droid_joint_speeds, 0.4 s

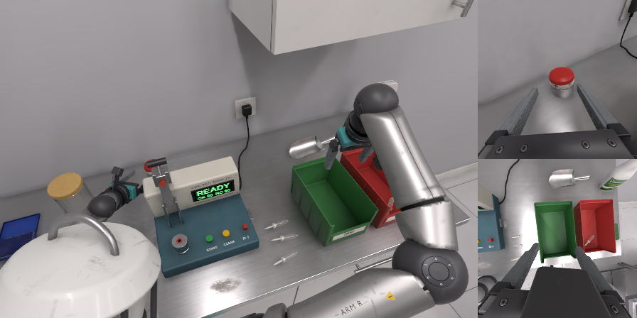R joints 17 112 4 83 102 -97 2, 316 -537 282, 27 -16 -95, -19 -98 11, 75. L joints 65 19 -69 65 -140 27 25, 678 -17 52, 79 -46 -41, -51 -86 0, 80. Torso joints 238. Camera -69 -156 791, 68 -19 -71, -31 -95 -4

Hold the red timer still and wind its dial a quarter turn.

[0.00, 0.00, 0.00, 0.00, 0.00, 0.00, 0.00, 0.07, 0.15, -0.40, -0.25, -0.78, 0.63, -0.36, -0.52, 0.00, 0.000]
